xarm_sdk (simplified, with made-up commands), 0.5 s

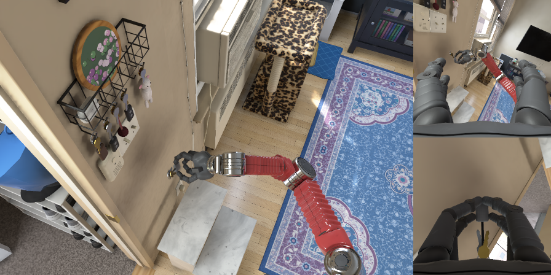R 651 -374 1028, 76 1 -64, -52 61 -60, 0, tips 18 -6 146, 18 7 145, -18 20 147, -18 -21 147. L 349 -49 1251, 39 -92 -7, -87 -39 29, 126, tips 18 74 147, 18 -74 147, -18 -74 147, -18 74 147. Camera 375 86 2138, 19 -47 -86, -92 -38 1
right.set_servo_cartesian([650.9, -373.7, 1027.7, -136.8, 27.9, -115.8])
right.set_gripper_position(0)
right.move_thumb(18.4, -6.2, 145.6)
right.move_index(18.4, 7.1, 145.5)
right.move_middle(-18.4, 19.9, 146.8)
right.move_ring(-18.4, -20.5, 146.5)
left.set_servo_cartesian([348.6, -48.9, 1251.2, 103.7, -72.3, 10.0])
left.set_gripper_position(850)
left.move_thumb(18.4, 74.0, 146.6)
left.move_index(18.4, -74.1, 146.5)
left.move_middle(-18.4, -74.1, 146.5)
left.move_ring(-18.4, 74.1, 146.5)

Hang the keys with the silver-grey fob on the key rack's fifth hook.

right.set_servo_cartesian([672.8, -376.1, 1146.0, -159.2, 51.6, -153.3])
right.move_thumb(18.4, -5.1, 145.3)
right.move_index(18.4, 4.0, 144.4)
right.move_middle(-18.4, 14.4, 145.2)
right.move_ring(-18.4, -15.3, 145.1)
left.set_servo_cartesian([348.7, -48.8, 1250.9, 103.7, -72.3, 10.0])
